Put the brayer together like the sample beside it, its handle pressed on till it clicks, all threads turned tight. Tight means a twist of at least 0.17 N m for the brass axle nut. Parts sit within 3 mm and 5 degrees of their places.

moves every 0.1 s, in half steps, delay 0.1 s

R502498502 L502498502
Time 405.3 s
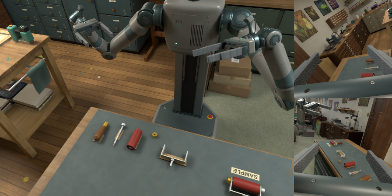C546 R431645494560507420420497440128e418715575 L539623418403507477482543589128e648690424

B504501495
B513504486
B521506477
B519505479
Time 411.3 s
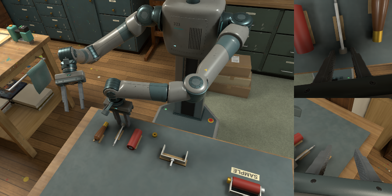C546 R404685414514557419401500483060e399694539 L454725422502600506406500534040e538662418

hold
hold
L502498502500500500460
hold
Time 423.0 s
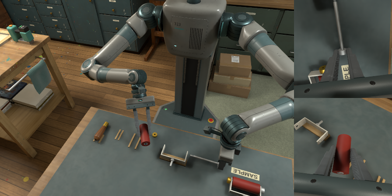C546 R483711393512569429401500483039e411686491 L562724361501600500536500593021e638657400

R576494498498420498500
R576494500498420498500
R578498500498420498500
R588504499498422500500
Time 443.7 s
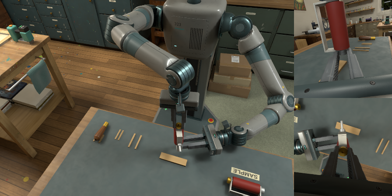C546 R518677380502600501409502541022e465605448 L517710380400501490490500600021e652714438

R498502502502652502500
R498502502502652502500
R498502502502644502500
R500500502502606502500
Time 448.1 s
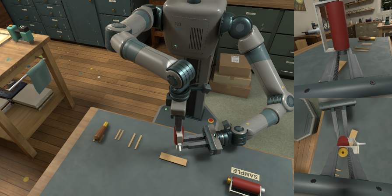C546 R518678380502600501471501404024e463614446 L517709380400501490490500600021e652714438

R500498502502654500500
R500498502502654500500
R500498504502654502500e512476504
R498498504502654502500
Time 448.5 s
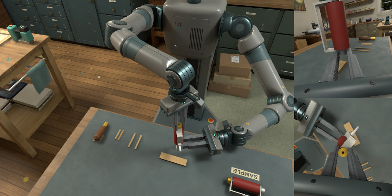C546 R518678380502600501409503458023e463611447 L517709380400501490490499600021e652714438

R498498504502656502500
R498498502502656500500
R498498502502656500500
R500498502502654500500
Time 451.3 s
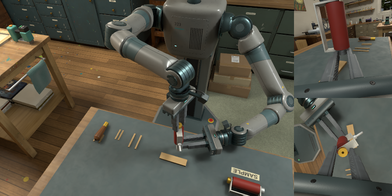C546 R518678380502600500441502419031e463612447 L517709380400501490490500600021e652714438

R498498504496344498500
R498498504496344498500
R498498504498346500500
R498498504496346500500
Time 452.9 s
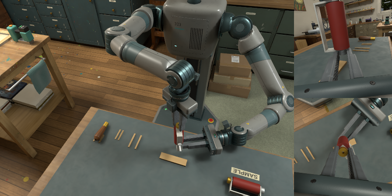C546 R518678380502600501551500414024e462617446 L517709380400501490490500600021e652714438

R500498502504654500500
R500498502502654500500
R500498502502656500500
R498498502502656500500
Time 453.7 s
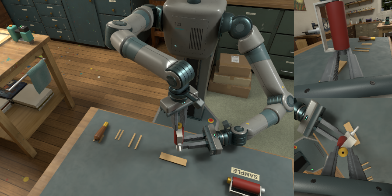C546 R518678380503600501409503458024e463612447 L517709380401501490490499599021e652714438

R500498504502656502500
R500498502502656502500
R498498502502656502500
R498498502502654502500
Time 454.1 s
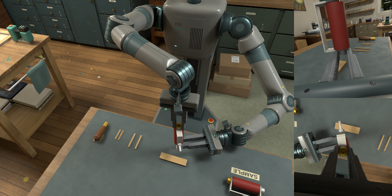C546 R518678380502600501408502540024e465607448 L517709380400501490490499600021e652714438

R498498502502654502500
R498498504502654502500
R498498504502648502500
R498498504502608500500
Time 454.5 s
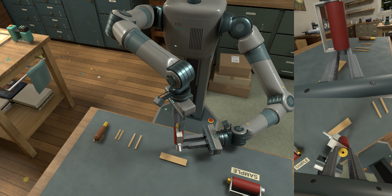C546 R518678380502600501468500595024e466603449 L517709380400501490490499600021e652714438

R498498502500564500500
R498498502500526500500
hold
hold
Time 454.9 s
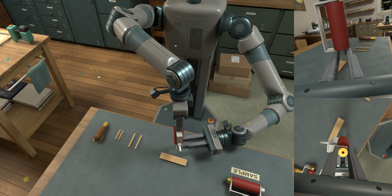C546 R518678380502600501505499600024e468600450 L517709380400501490490500600021e652714438

hold
R498498504498454500510
R498498504496408500508
R500498504496368500500e492526492
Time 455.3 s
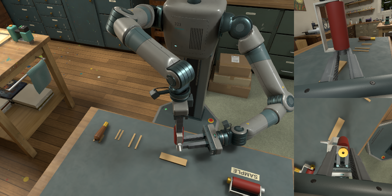C546 R518678380502600501495499600034e468601450 L517709380400501490490500600021e652714438

R500498504496352500500
R500498504496346500500
R498498504496346498500
R498498504496346498500
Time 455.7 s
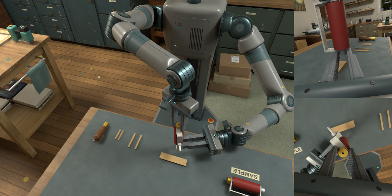C546 R518678380502600500426501567032e466604449 L517709380400501490490500600021e652714438

R498498504496346498500
R500498504496344500500
R500498504496344500500
R500498504496346500500
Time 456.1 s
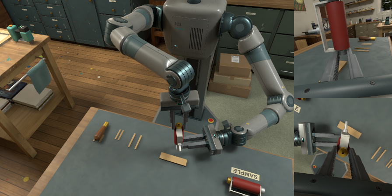C546 R518678380502600500401502490032e464609448 L517709380400501490490500600021e652714438

R500498504496346500500
R498498504496346500500
R498498504496346500500
R498498504498346498500e502520494
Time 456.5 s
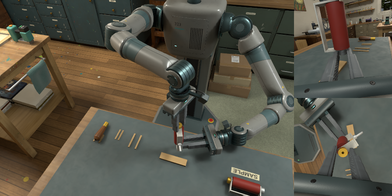C546 R518678380502600500441501419032e463613447 L517709380400501490490500600021e652714438

R498498502498346498500
R500498502496344498500
R500498504496344500500
R498498504496344500500
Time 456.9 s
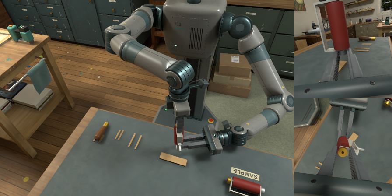C546 R518678380503600501520500402032e462616446 L517709380400501490490500600021e652714438

R498496504496346500500
R500498504496346500500
R500498504496354500500
R500498504498392500500
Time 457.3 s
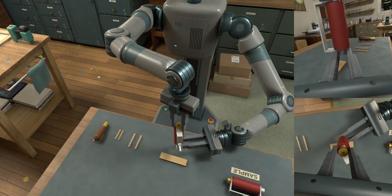C546 R518678380502600501586498449032e462619445 L517709380400501490490500600021e652714438

R498496504498444500482
R498498504500520500500
R498498504502584500500
R498498504502628500500
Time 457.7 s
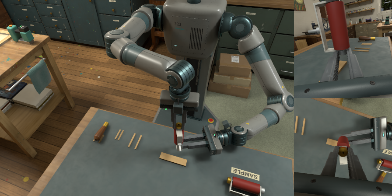C546 R518678380502600500596498474023e462620445 L517709380400501490490500600021e652714438

R500498504504646500500e508482502
R500498504504652500500
R500498502504654500500 L498494502500498502500
R500498504502654500500
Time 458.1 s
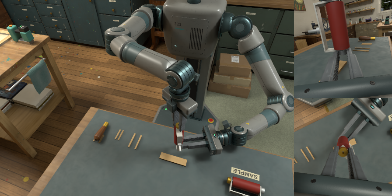C546 R518678380502600501551500414023e462618446 L517709380400501490490500600021e652714438

R500498504502654500500
R498498504502656500500
R498498504502656500500
R498498502502656500500
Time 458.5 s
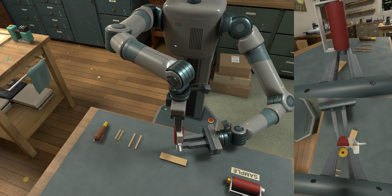C546 R518678380502600501470501405023e463615446 L517709380401501489489500599021e652714438

R500498502502654500500
R500498502502654502500 L500496504
R500498504502654502500
R498500504504656502500
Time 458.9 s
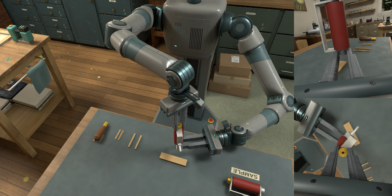C546 R518678380502600501405502468023e463611447 L517709380401501489489499599021e652714438

R498498504502656500500e514474502
R498498504502656500500
R498498504502654502500
R500498504504654502500
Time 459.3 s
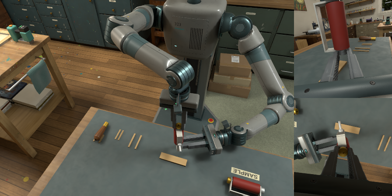C546 R518678380502600500408502540023e464608448 L517709380401501489489499599021e652714438

R500498502504654500500
R500498502504654500500
R498498502502648500500
R498498504502608500500
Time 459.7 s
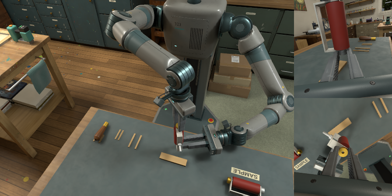C546 R518679380502600501468500595023e466603449 L517709380401501489489499599021e652714438

R498498504500564500500
hold
hold
hold
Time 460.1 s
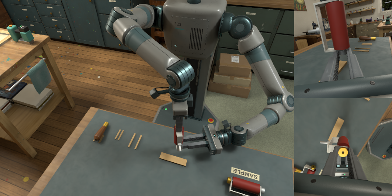C546 R518678380502600501505499600023e468601450 L517709380401501489489500599021e652714438

hold
R498498504498454500510
R498498504498406500509
R498498504496366500500
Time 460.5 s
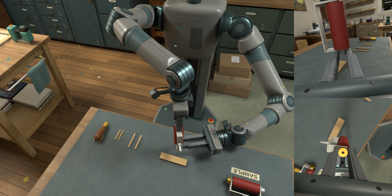C546 R518678380502600501495499600033e467601450 L517709380401501489489500599021e652714438

R498498502496352500500
R500498502496348498500
R500498504496346498500e494530490
R500498504496346498500
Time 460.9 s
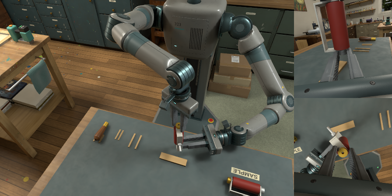C546 R518679380502600501426501567032e465605448 L517709380401500489489499599021e652714438

R498498504496346500500
R500498504496346500500
R498498504496346500500
R498498504496346498500
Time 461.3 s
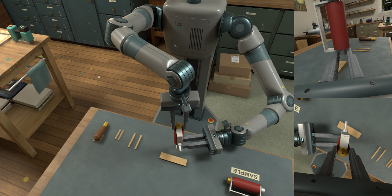C546 R518679380502600501400502490032e464609447 L517709380401501489489499599021e652714438

R500498504496344498500
R498498504496344498500
R500498504496344500500
R500498504496346500500
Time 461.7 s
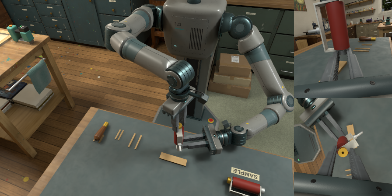C546 R518679380502600500441502419032e462613447 L517709380401501489489499599021e652714438

R500498502496346500500
R500498504496346500500
R498498504496346500500e504516494
R498498504496346500500
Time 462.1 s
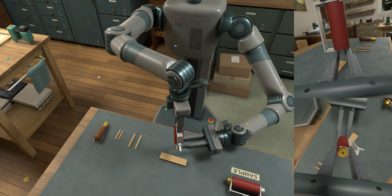C546 R518679380502600500520500402032e462617446 L517709380401501489489499599021e652714438

R498498504496346500500
R498498504498346500500
R498498504498352500500
R500498502498392500500
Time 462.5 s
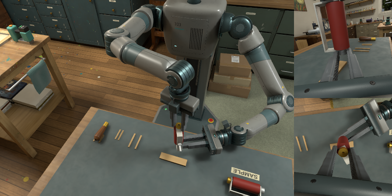C546 R518679380502600500586498449032e462619445 L517709380401501489489499599021e652714438

R500496502498444500482
R500498504500520500500
R498498504502584500500
R498498504502626500500
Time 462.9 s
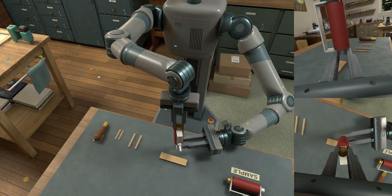C546 R518679380502600500596498474022e462620445 L517709380401500489489499599021e652714438

R498498504504646500491
R500498504504652500500e506482502
R500498504502654500500
R500498504502654500500
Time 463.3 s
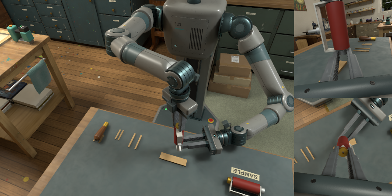C546 R518679380502600501551500414022e462619445 L517709380401501489489499599021e652714438

R500498504502656500500
R500498502502656500500
R500498502502656500500
R500498502502654500500
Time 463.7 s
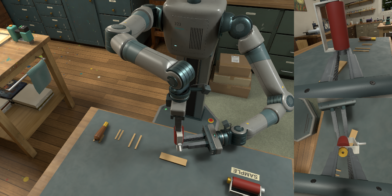C546 R518679380502600501470502405022e463615446 L517709380401501489489500599021e652714438

R500498502502654500500
R498498504502654500500
R498498504502656502500
R498498504502656502500e510476506
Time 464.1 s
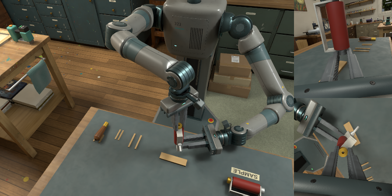C546 R518679380502600501409503458022e463613446 L517709380401501489489499599021e652714438

R498498502502656502500
R500498502502654502500
R500498502502654502500
R498498502502654502500
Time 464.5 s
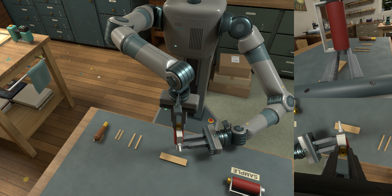C546 R518679380502600501408502540022e464608448 L517709380401501489489499599021e652714438

R498498504502656502500
R498498504502654502500
R498498504502648502500
R500498504502608502500
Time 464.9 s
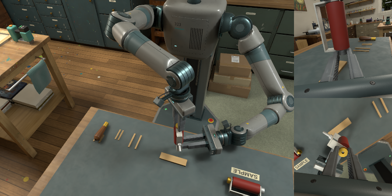C546 R518679380502600501468500595022e466604449 L517709380401501489489500599021e652714438

R500498502500564500500
hold
hold
hold
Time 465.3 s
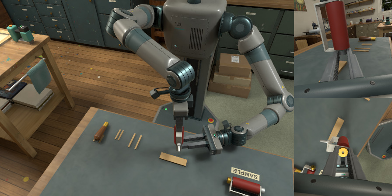C546 R518679380502600501505499600022e467602449 L517709380401501490490500599021e652714438

R498498504
hold
R498498504498476500510
R498498502498432500500
R498498502496390500500e496522492
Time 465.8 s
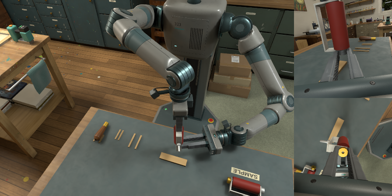C546 R518679380502600501503499600032e467602449 L517709380401501489489500599021e652714438

R498498504496362500500
R500498504496352498500
R500498504496348500500
R500498504496348500500
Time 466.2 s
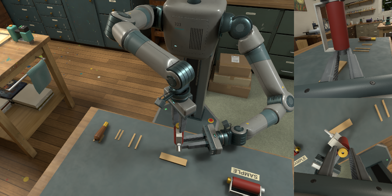C546 R518679380502600501443501582032e466605449 L517709380401501489489499599021e652714438

R500498504496348500500
R500498504496348498500
R498498504496348498500
R498498504496348498500
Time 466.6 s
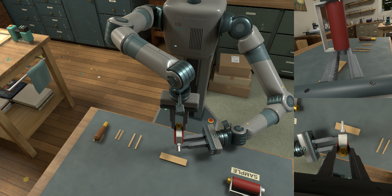C546 R518679380502600500401502513032e464609447 L517709380401501489489499599021e652714438

R498498504496348500500
R498498504496348500500
R500498504496348500500
R500498504498374500500
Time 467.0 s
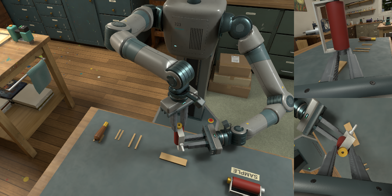C546 R518679380502600500423502436032e462613447 L517709380401500489489499599021e652714438

R498498502498418500500
R500498502500482500482e508500498
R500498504502550500500
R500498504502600500500
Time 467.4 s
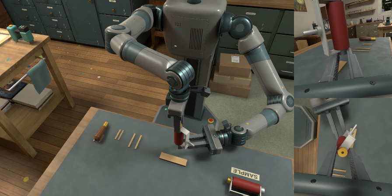C546 R518679380502600501466501406032e462616446 L517709380401500489489500599021e652714438

R502498504502628500500
R500496502502640500500
R500496502502644500500
R500496500502646500500
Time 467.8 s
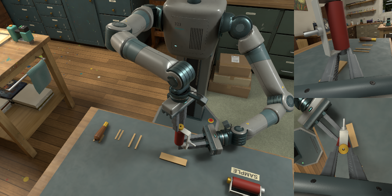C546 R518679380502600501420502440024e463613446 L517709380401500489489498599021e652714438

R500496500502648500500
R500496500500648500500
R498496500500648502500e512474506
R498496500500638502500
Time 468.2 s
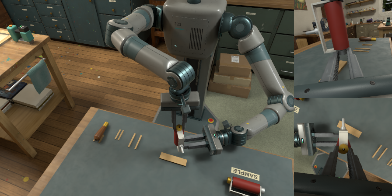C546 R518679380502600502401502513024e464610447 L517709380401501489489498599021e652714438

R496496502502620502500
R496496500500602502500
R496496500500592502500
R496496502500590502500
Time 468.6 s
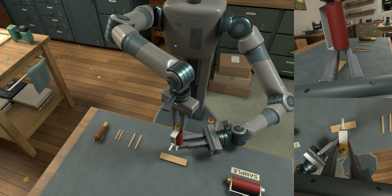C546 R518679380503600501431501572024e465606448 L517709380401501490490498599021e652714438

R496496502500590502500
R496496502500588502500
R496496502502588502500
R496496500500574502500
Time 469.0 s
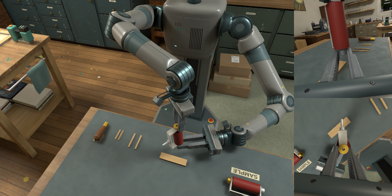C546 R518679380503600501470500595024e466604449 L517709380400501491491499600021e652714438

R496498500500550502500
hold
hold
R494496502
